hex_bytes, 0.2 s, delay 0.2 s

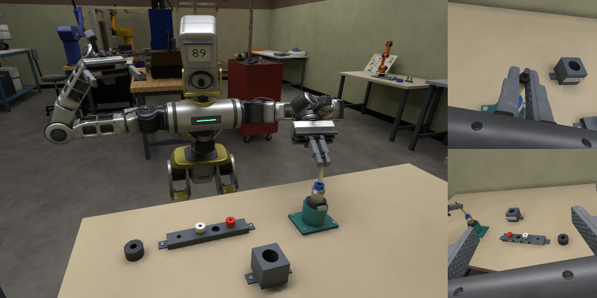R -293 119 720, 60 22 -77, -79 3 -61, 110. L 246 295 567, 4 45 -89, -100 1 -4, 9. Base. Camera 484, 0 42 91, 100 0 0

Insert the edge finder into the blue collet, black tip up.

8008008008008008000007AB80782A800800800FFF800800800
